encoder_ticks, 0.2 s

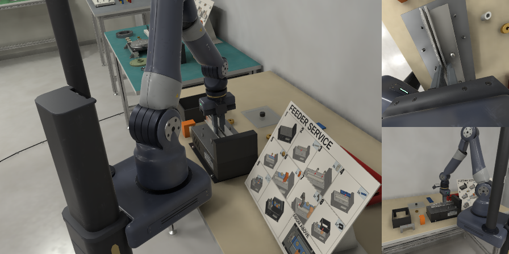R joints -14 26 118 0 36 -53, 359 76 964, 0 0 -100, 92 -40 0, 11. Torso joints 582. Base. Camera -449 -792 1629, 54 69 -48, 75 -66 -10
1888,2347,3386,2051,2460,1448,11,582,0,0,2048

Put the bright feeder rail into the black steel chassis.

1888,2352,3389,2053,2449,1446,0,582,0,0,2048
